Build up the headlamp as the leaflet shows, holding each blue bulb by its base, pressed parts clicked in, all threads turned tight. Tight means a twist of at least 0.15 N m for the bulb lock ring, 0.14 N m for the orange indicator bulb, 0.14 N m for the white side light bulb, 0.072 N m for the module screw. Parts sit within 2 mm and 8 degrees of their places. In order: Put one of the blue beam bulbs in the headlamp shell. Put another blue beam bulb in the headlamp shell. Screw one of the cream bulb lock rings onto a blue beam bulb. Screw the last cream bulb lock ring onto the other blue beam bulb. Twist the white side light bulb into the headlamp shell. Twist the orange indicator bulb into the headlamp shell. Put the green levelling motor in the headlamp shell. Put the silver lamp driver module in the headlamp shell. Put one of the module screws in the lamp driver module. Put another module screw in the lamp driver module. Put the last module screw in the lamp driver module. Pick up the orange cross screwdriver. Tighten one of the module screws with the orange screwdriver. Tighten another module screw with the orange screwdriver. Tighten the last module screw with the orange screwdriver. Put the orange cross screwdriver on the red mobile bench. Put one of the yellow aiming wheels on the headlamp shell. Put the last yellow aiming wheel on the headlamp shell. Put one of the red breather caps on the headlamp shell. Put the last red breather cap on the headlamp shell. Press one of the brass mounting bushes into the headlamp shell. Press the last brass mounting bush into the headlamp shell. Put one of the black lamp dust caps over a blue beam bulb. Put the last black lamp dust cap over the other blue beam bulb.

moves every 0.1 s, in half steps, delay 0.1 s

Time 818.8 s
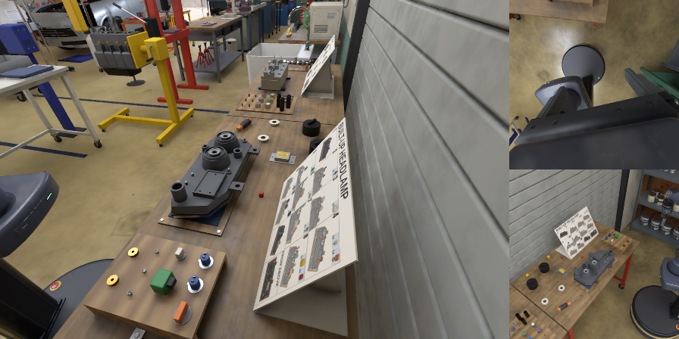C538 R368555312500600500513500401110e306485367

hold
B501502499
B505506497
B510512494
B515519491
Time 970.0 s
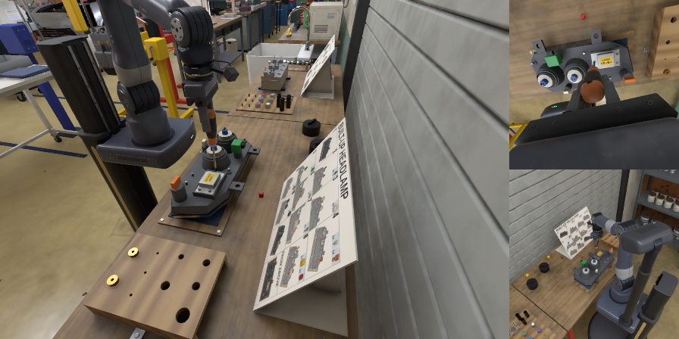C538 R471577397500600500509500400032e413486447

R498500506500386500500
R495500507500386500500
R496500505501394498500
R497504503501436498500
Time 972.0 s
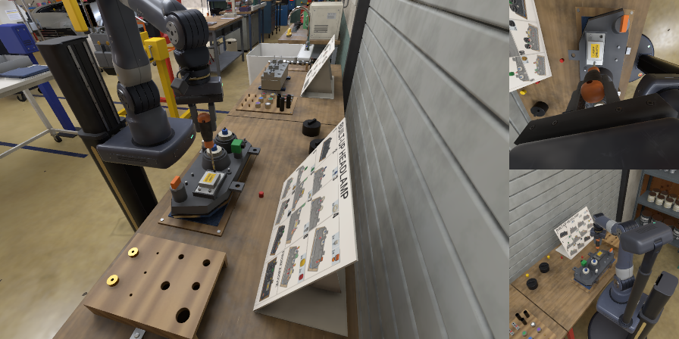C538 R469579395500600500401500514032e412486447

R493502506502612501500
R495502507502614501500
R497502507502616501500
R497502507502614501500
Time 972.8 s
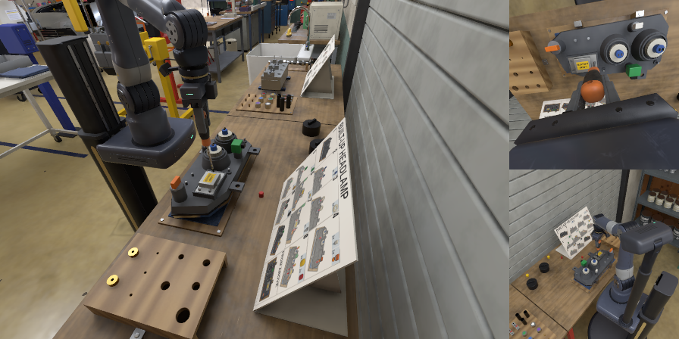C538 R468579397499600500531500595032e411485448

hold
hold
hold
R500496500
R500492500502492501500
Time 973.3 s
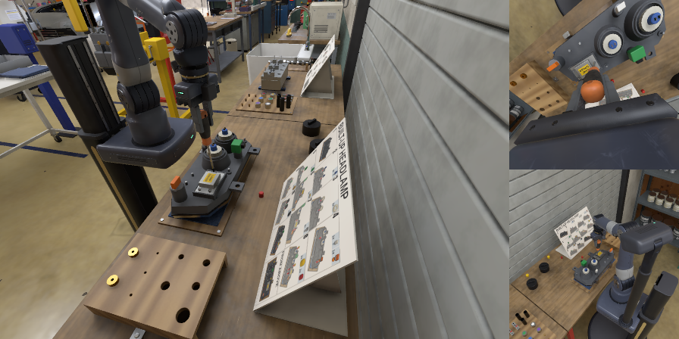C538 R468579398500600500548500588032e411485449

R499492497500452500500
R498496495500408500500
R498498493500390500500
R498498493500384500500
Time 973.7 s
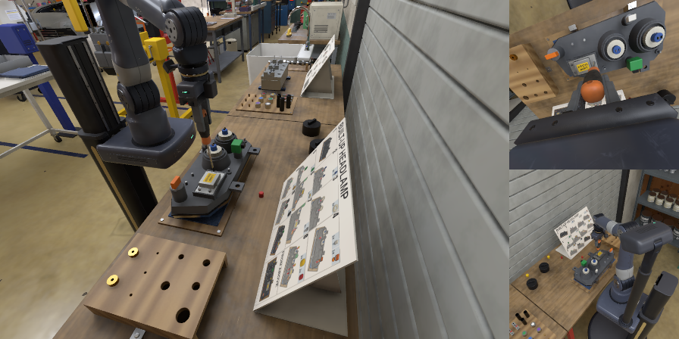C538 R468578397500600500504500600032e411485448

R500498494500386500500
R502500494500386500500
R502500494500386500500
R504498495500386500500
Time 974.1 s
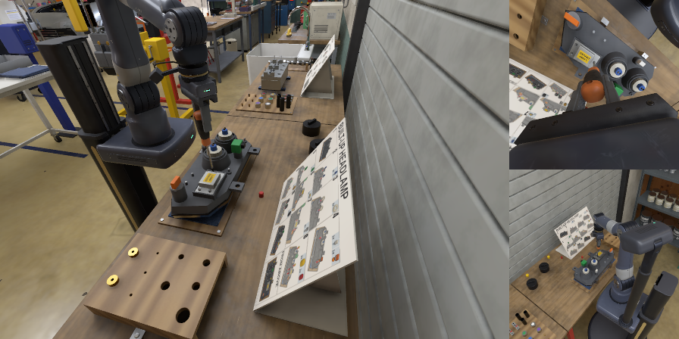C538 R468578396499600500426500567032e412486448

R505498498500384500500
R505500498500386500500
R504500500500388500500
R506498500500386500500
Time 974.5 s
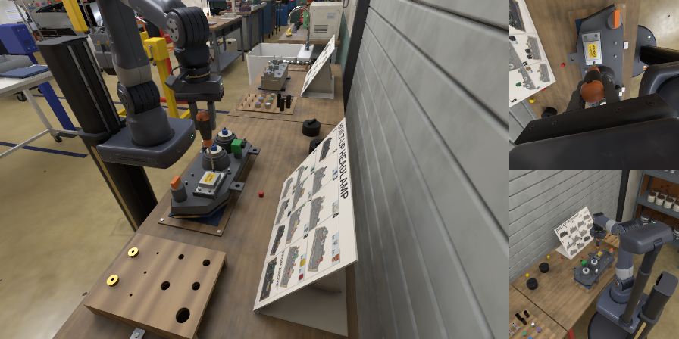C538 R469578395500600500401499486032e412486447

R506498502500386500500
R505500504500386500500
R504500506500384500500
R502498505500386500500
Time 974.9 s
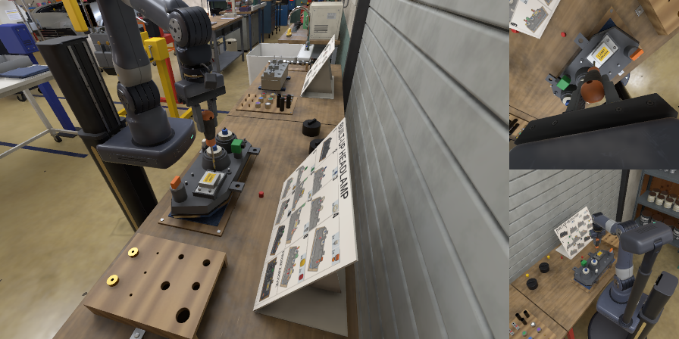C538 R471578396500600500447500415032e413486447

R500498504500386500500
R500500506500386500500
R500500506500386500500
R497498507500384500500
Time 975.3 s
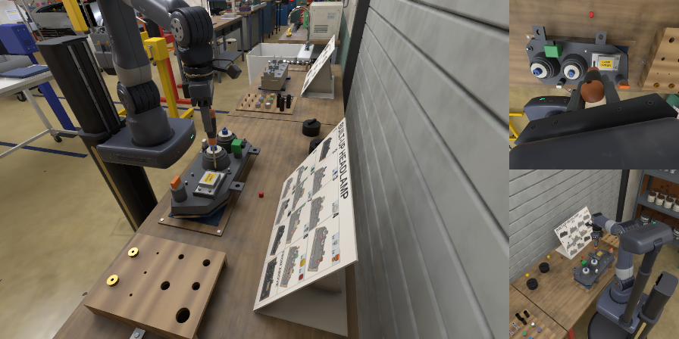C538 R471578397500600500531500405032e413486447

R495498507500386500500
R496500505500394500500
R497506503500434500500
R498510499500484500500
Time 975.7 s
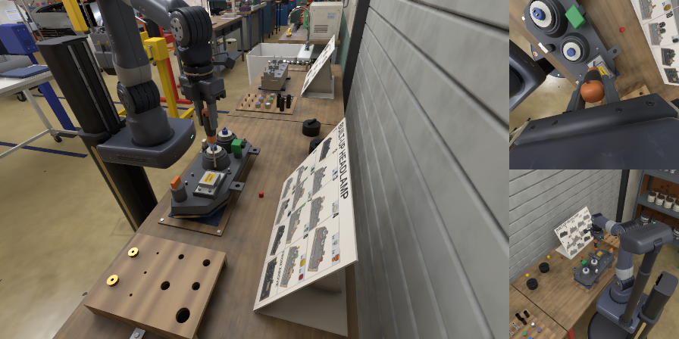C538 R471578398500600500590500456032e412486448

R501506498500544500500
R504502495500592500500
R502502494500614500500
R503502493500618500500
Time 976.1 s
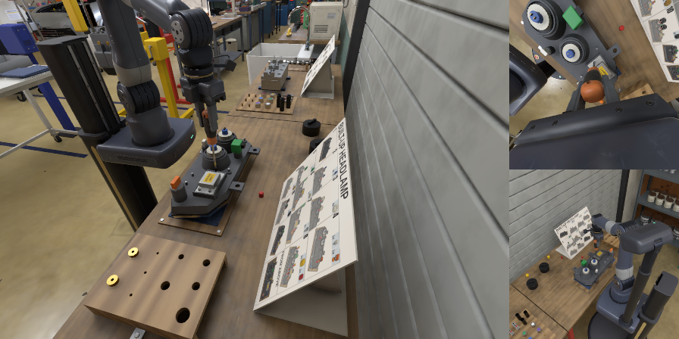C538 R471579398500600500564500423032e413486447

R501502492500616500500
R498502493500616500500
R497502492498618499500
R496502494500618500500
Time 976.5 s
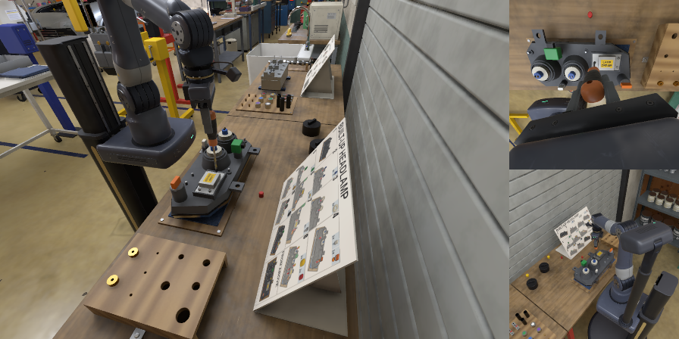C538 R471579396500600500483500401032e413486447

R494502493500618500500
R493502495499614502500
R493502497499618502500
R493502497500616500500
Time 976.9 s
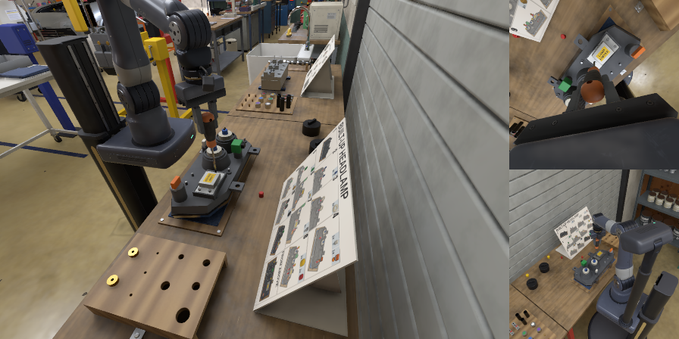C538 R470579395500600500413500450032e413486447

R492502499500616500500
R491502501502614501500
R492502503502616501500
R494502504501618503500
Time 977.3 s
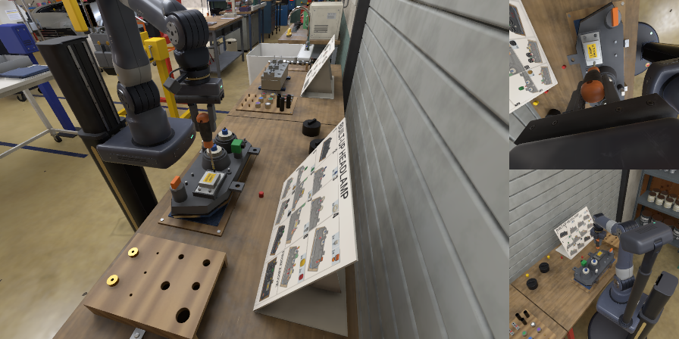C538 R469579395500600500406500534032e412486447

R495502507501616503500
R495502507500614500500
R495502507500614500500
R500502506502614501500
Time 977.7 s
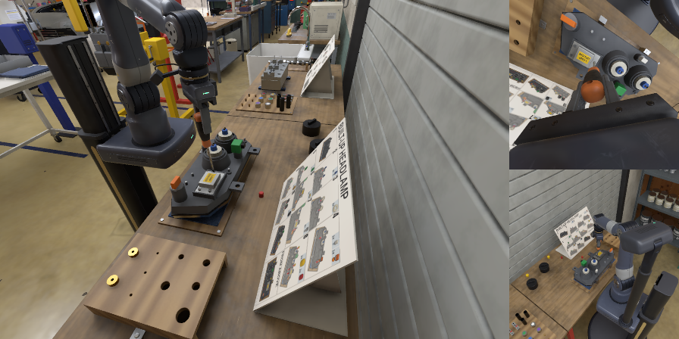C538 R468579396500600500467501594032e411485448

R502502507502614501500
R502502507502606501500
R500502504500568500500
R499502502500522500500
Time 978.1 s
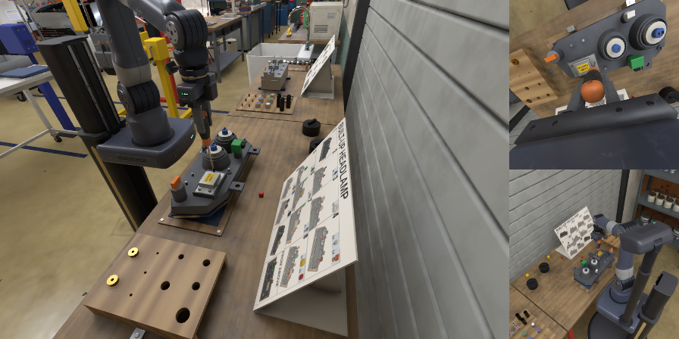C538 R468579398500600500545500589032e411485448

hold
hold
R500496500
R500492500502492501500
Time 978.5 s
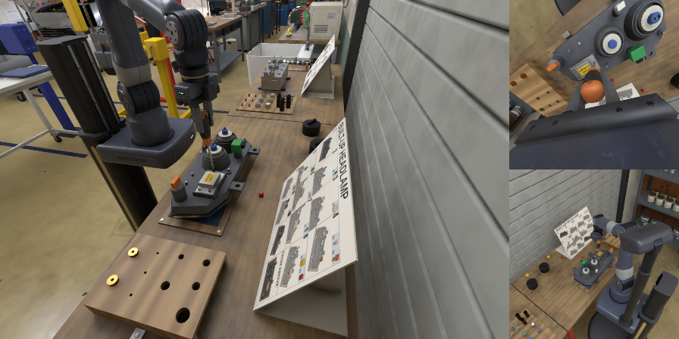C538 R468579398500600500549500587032e411485449

R499492497500454500500
R496496494500414500500
R496498494500398500500
R498498493500396500500
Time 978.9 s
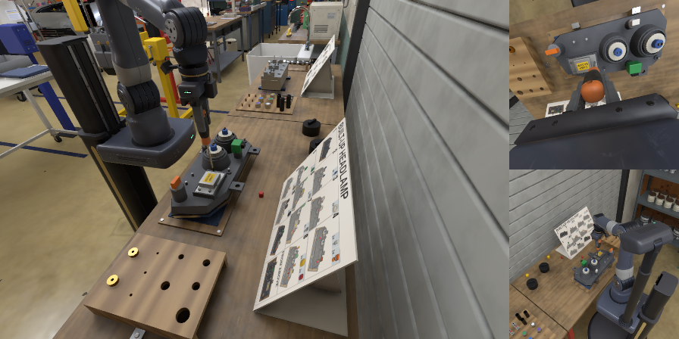C538 R468578397500600500496500600032e411485448

R500498494500396500500
R502500494500394500500
R504500495500396500500
R504498495500396500500
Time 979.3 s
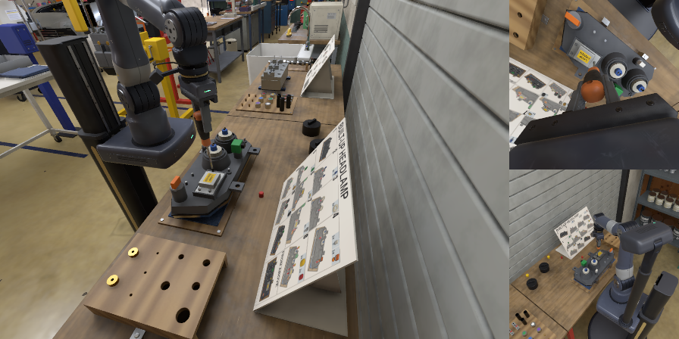C538 R468578396500600500426500567032e412486448

R503498497500392500500
R503500497500392500500
R504500500500394500500
R506500500500394500500
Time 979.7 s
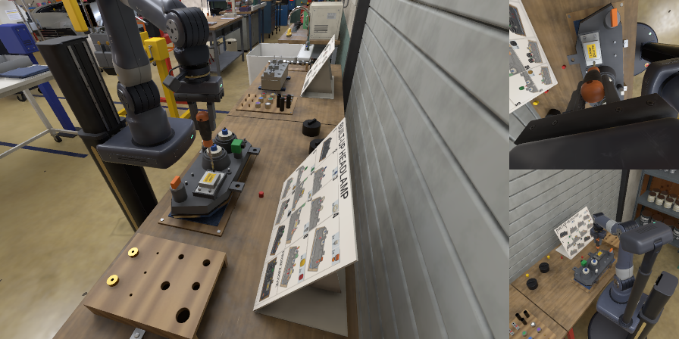C538 R469578395500600500400500492032e412486447

R506498502500396500500
R504498501500396500500
R503498503500394500500
R503500503500400500500
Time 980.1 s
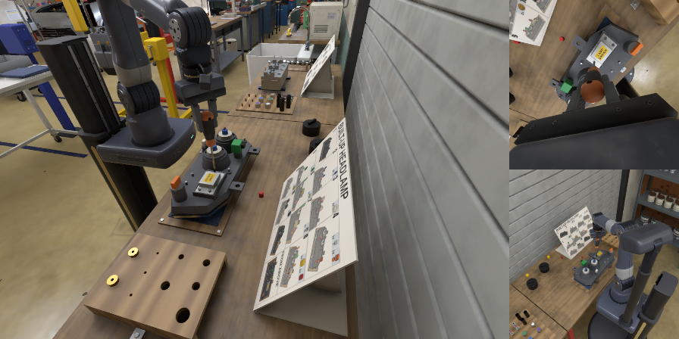C538 R471578396500600500436500423032e413486447

R503506503500438500500
R500510500500480500500
R498508499
hold
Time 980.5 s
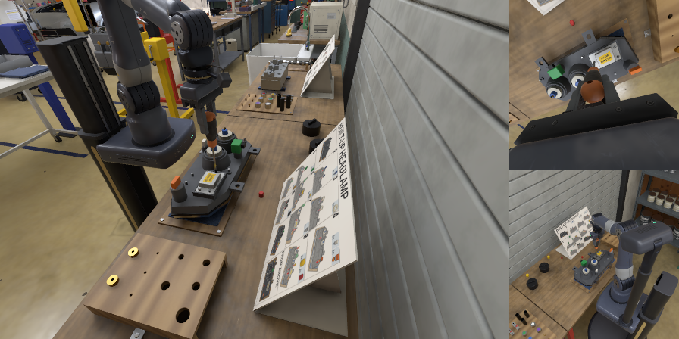C538 R471579396500600500460500408032e413486446

hold
R499502497500536500500
R497502497500572500500
R495502496500586500500
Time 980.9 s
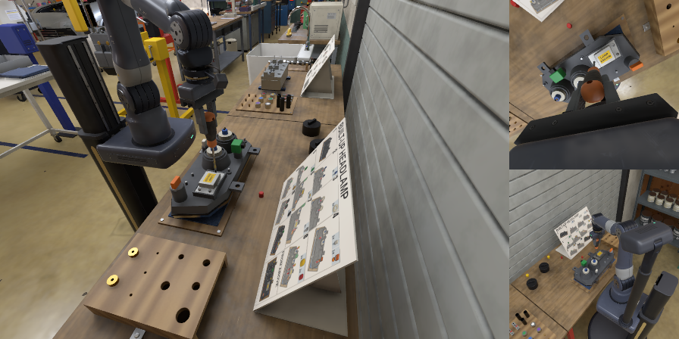C538 R471579396500600500437500422032e413486446

R494502498500584500500
R494502498500586500500
R494502498500586500500
R494502500500586500500
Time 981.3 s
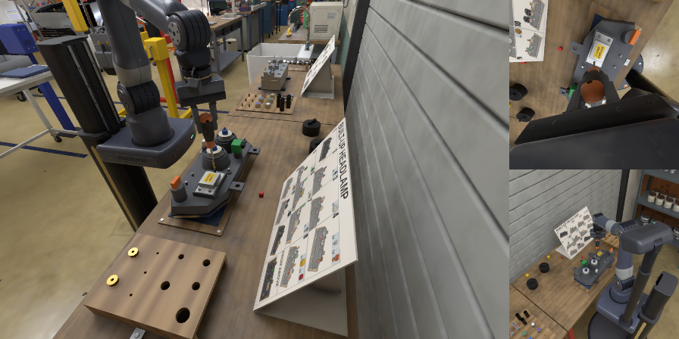C538 R470579395500600500403500476032e413486446

R493502502499584502500
R493502502501586503500
R495502502502586501500
R494502504502584501500
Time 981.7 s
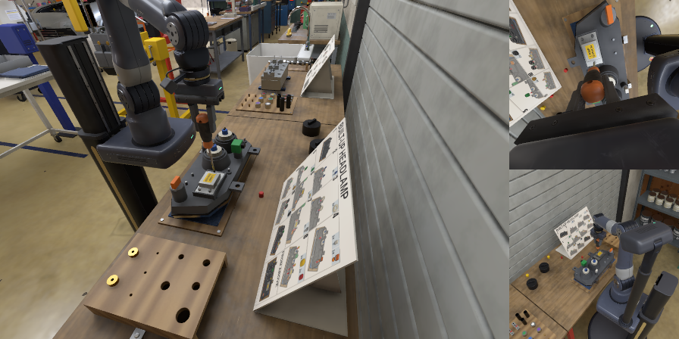C538 R469579395500600500408500540032e412486447

R494500504502584501500
R494500504502584501500
R495500507504584501500
R497500507504584501500
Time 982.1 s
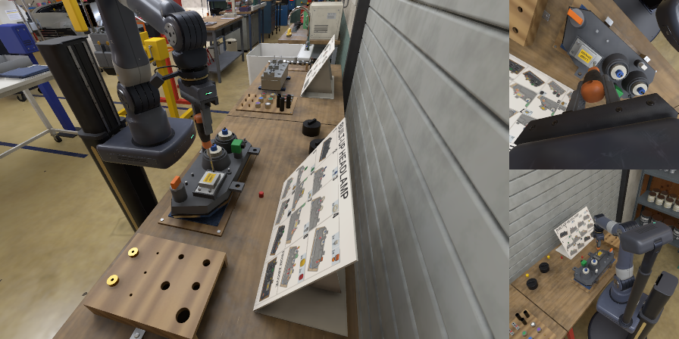C538 R468580396501600499451501587032e411486448

R497498507504584501500
R499498508504584501500
R501500509504584501500
R501500509504584500500
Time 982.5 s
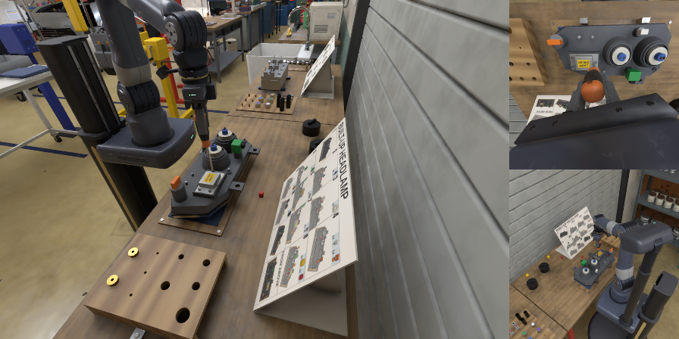C538 R468579397499600498512502599032e411485448

R502500507505578498500
R503500503503550497500
hold
hold
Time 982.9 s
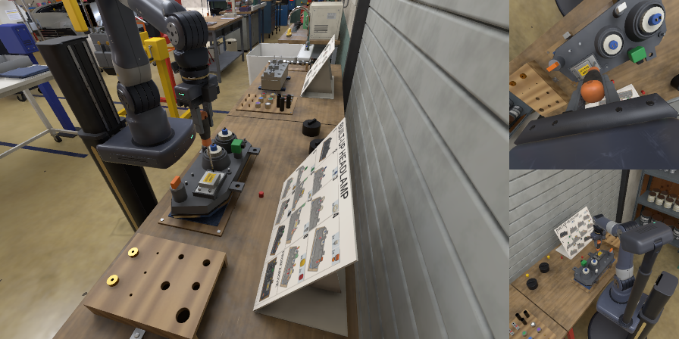C538 R468580398499600500548500587032e411486448

hold
R502494501
R500492500501492498500
R499494497501456498500
R498496495500416500500
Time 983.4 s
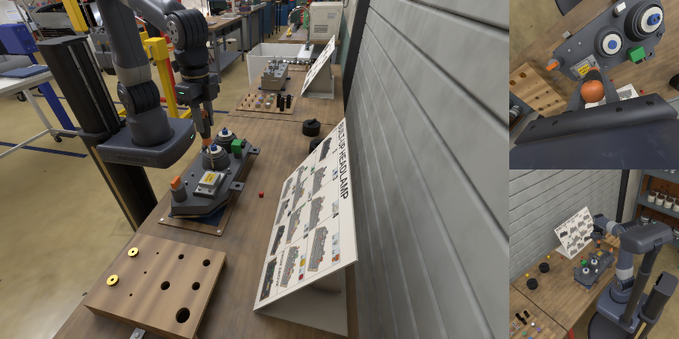C538 R468579398500600500542500591032e411485448

R498498495500396500500
R498500495500396500500
R498500493500394500500
R500500494500394500500
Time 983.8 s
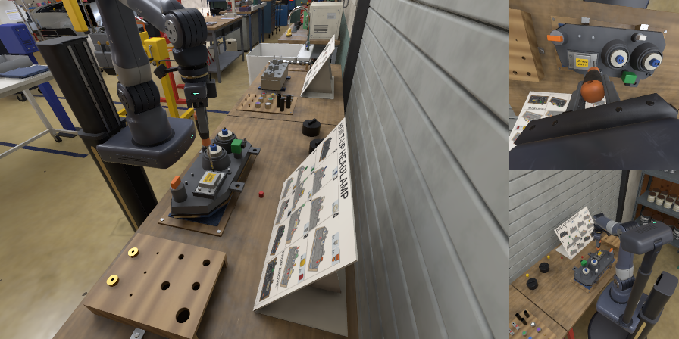C538 R468578396500600500468500595032e411486448

R502498494500392500500
R504498495500394500500
R505498498500396500500
R505500498500394500500
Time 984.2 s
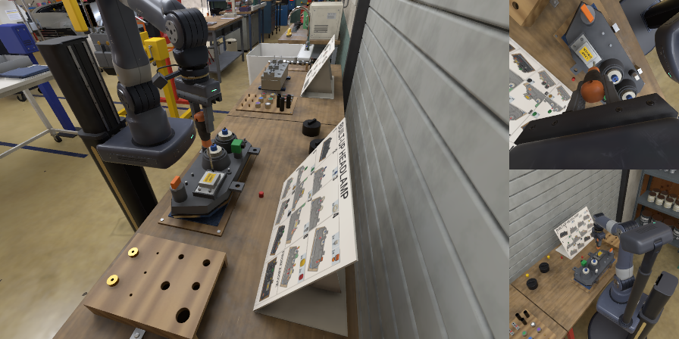C538 R469578395499600500409499542032e412486447

R504500500500392500500
R504498500501394498500
R504498500501394498500
R504500501500392500500
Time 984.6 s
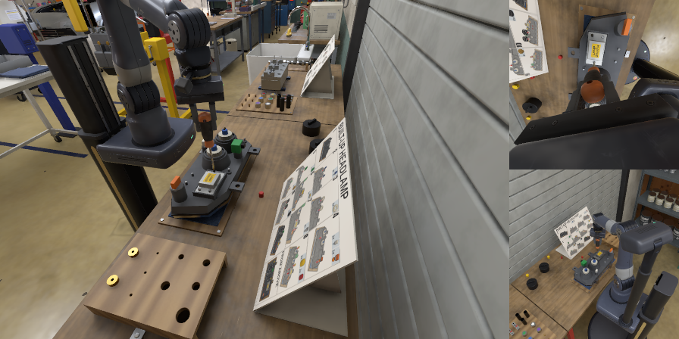C538 R470578395500600500407500463032e413486447

R505500504500394500500
R505500504500402500500
R501504503498438499500
R499510502
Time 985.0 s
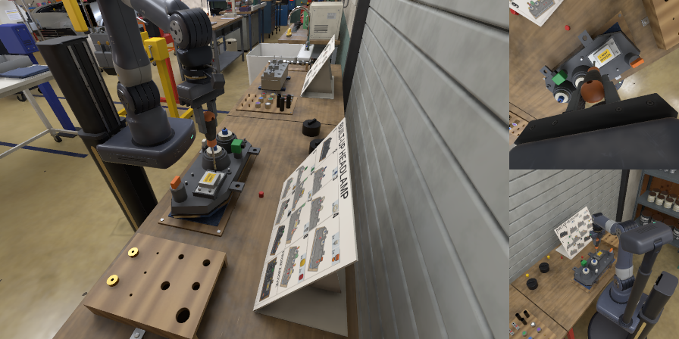C538 R471579396500600500456500410032e413486446

R500508500500498500500
hold
hold
hold
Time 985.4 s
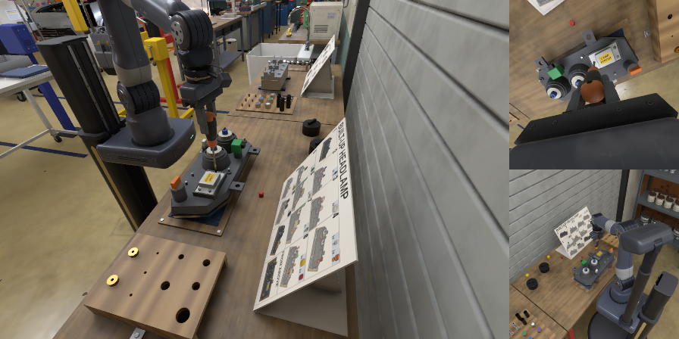C538 R471579396500600500460500408032e413486446

R496506499500536500500
R495506496500572500500
R495508496500584500500
R494508498500588500500
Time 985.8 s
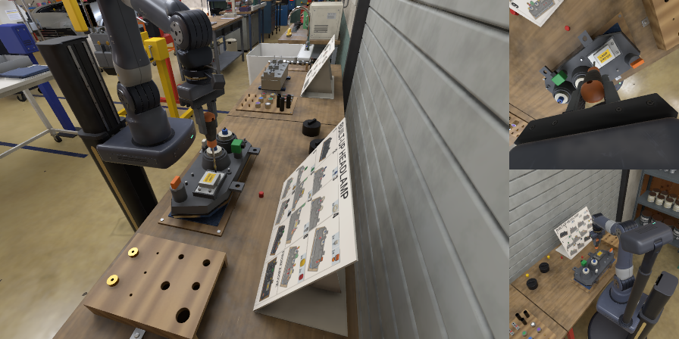C538 R471579395500600500432500427032e413486446

R494508498500588500500
R492508499501582503500
R494508500501562503500
R496508500501544503500
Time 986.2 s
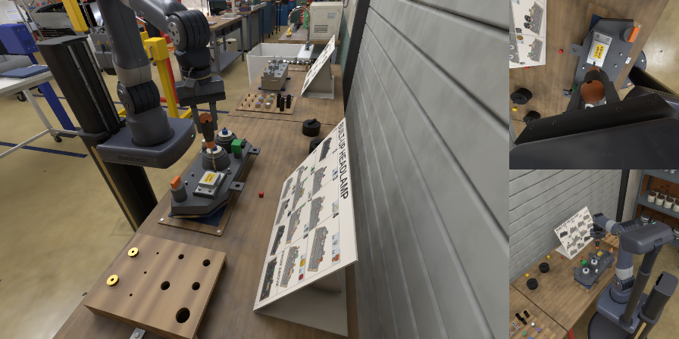C538 R470579395501600500402501479032e413486447

R496508500501534503500
R496508500501530503500
R495508502499530502500
R495508502499534502500
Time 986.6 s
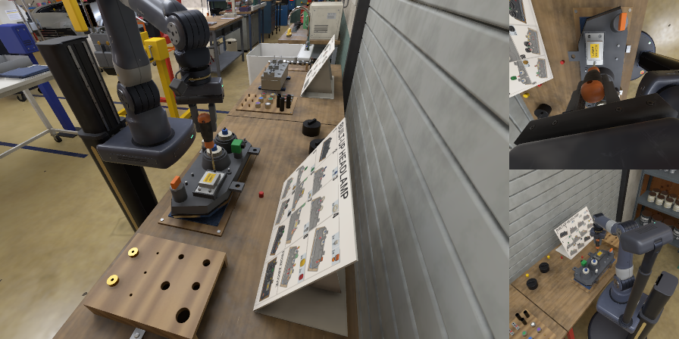C538 R470579395500600500400500503032e412486447

R493508502501554503500
R493508502502576501500
R494508504502586501500
R494508504501584503500
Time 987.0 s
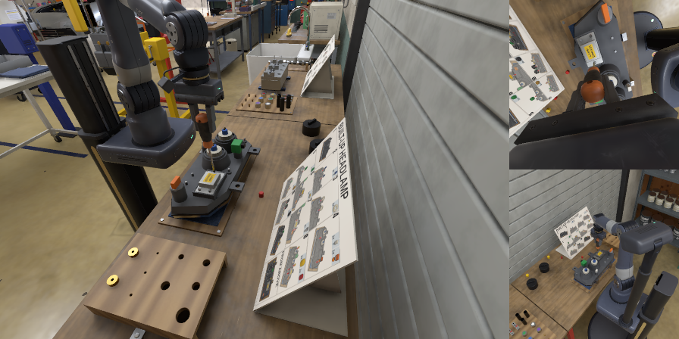C538 R469579395501600499411501546032e412486447

R494506504501586503500
R493506506504586501500
R497502507504586501500
R497500507504584501500
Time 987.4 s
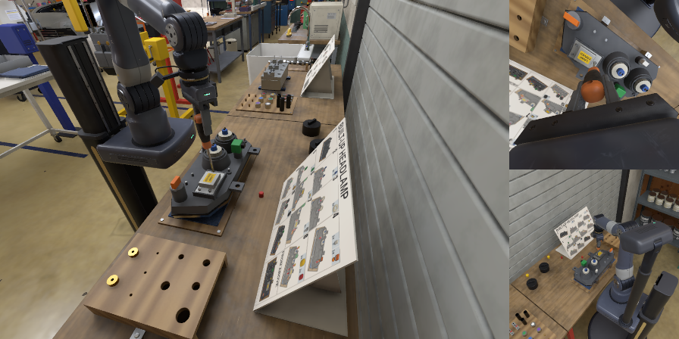C538 R468580396500600499457501590032e411486448

R499500508504584501500
R498500510504586500500
R501500509504586500500
R501500509504580500500
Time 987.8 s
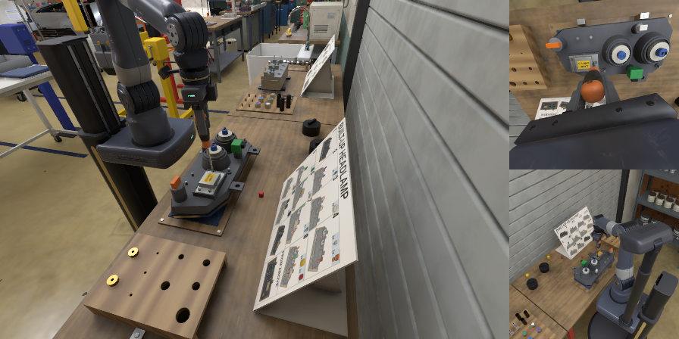C538 R468580397500600498520502598032e411485448

R502500507505550498500
R501500503503518497500
hold
hold
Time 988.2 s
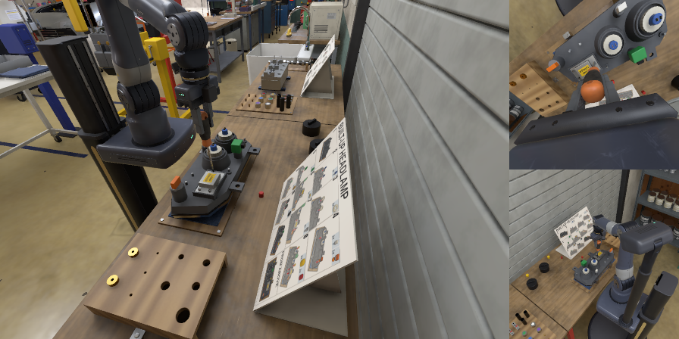C538 R468580398499600500548500587032e411486448

R502496501
R501492498501492498500
R499492497501454498500
R497496497501414498500
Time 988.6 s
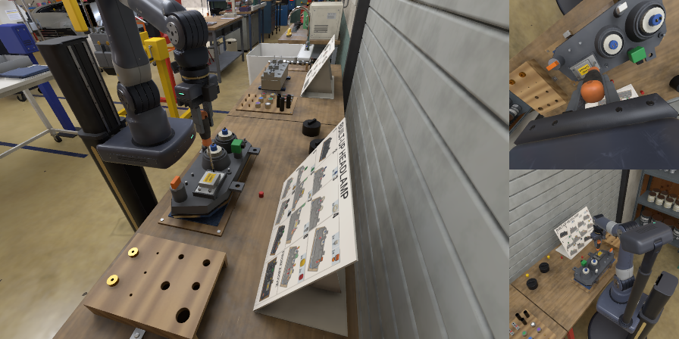C538 R468579398500600500535500594032e411485448

R498498495500398500500
R498498493500394500500
R500500494500394500500
R502500494500396500500
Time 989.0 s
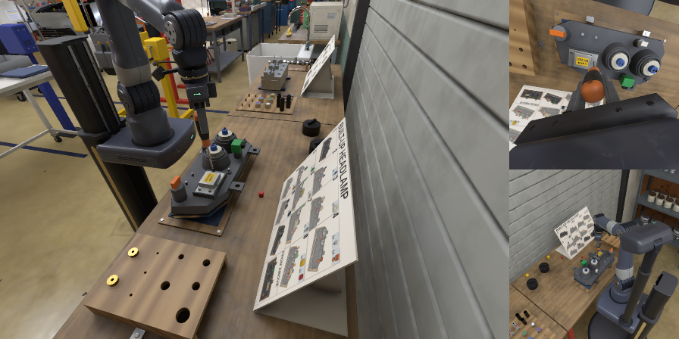C538 R468579396500600500458500591032e411486448

R502500494500394500500
R504498495500396500500
R503498497498396499500
R505500498498394499500
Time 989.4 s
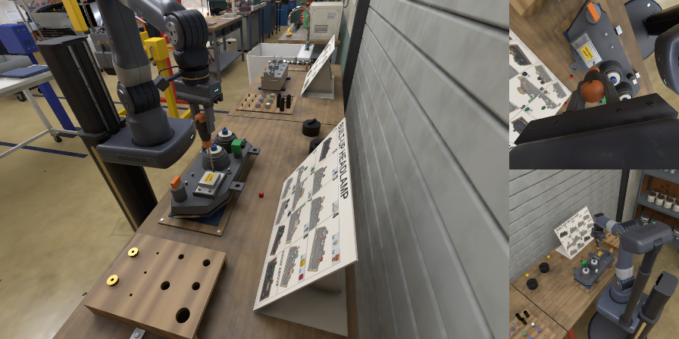C538 R469579395500600500405500532032e412486447

R504500500500396500500
R504498500500394500500
R506498500500394500500
R506500502500394500500
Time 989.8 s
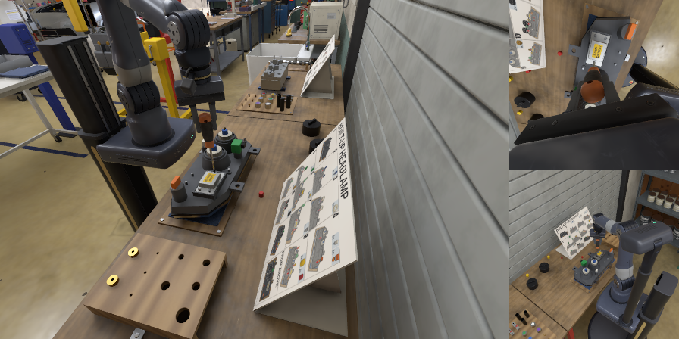C538 R470579395500600500411500454032e413486446

R503500503500394500500
R503500503500402500500
R501504503500438500500
R499510502500478500500
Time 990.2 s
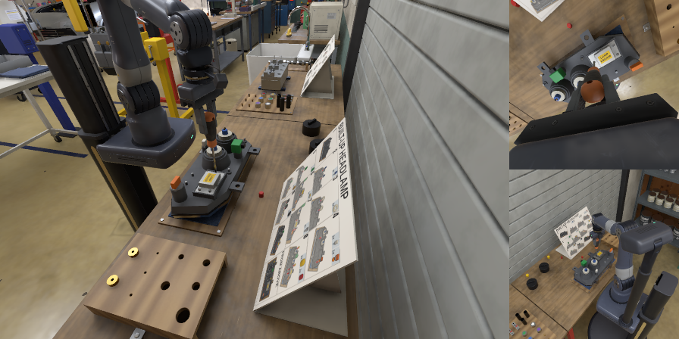C538 R471579396500600500458500409032e413486446

hold
R500510500
hold
hold
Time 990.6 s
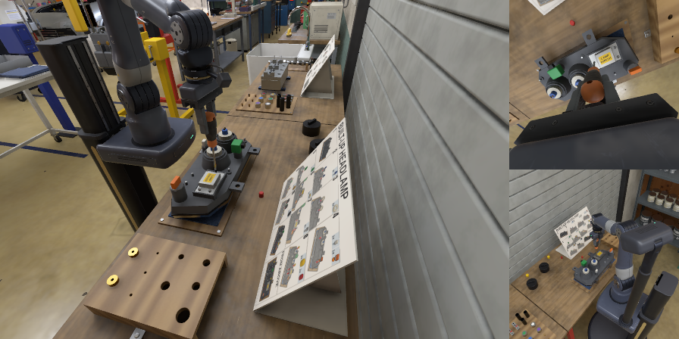C538 R471579396500600500460500408032e413486446

R496510499500538500500
R494510498500574500500
R495510496500586500500
R494510498502584501500
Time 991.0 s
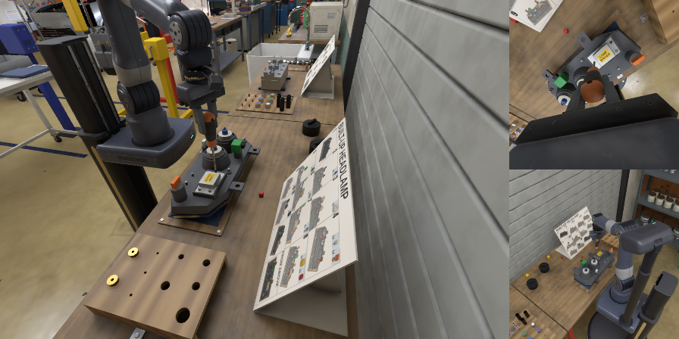C538 R471579395501600500427500432032e413486446

R494510498501564503500
R496510500499542502500
R496510500499534502500
R496510500501532503500
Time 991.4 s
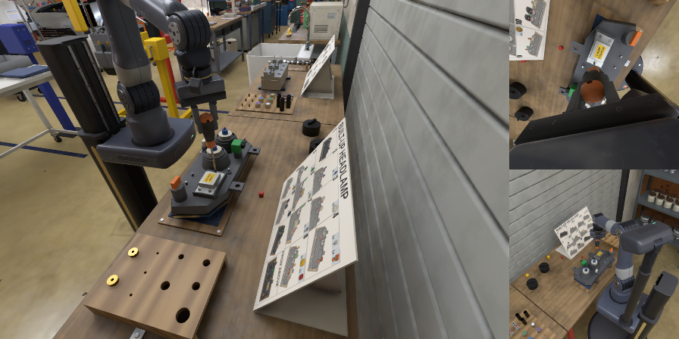C538 R470579395501600499407500463032e413486447

R496510499501530503500
R494510500501534503500
R494510500501554503500
R493510502501576503500
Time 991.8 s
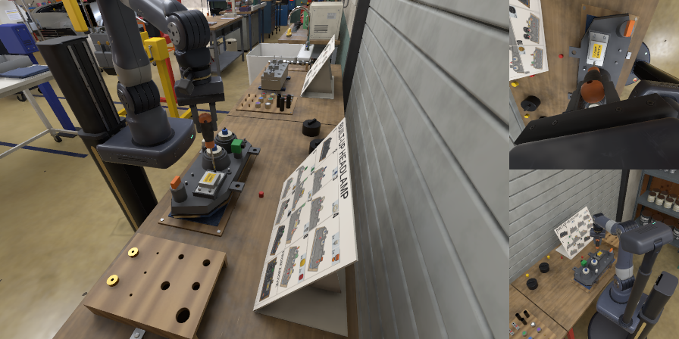C538 R470579395501600500400501491032e413486446

R492510503501586503500
R492510503501586503500
R492510503501588503500
R492510503502588501500
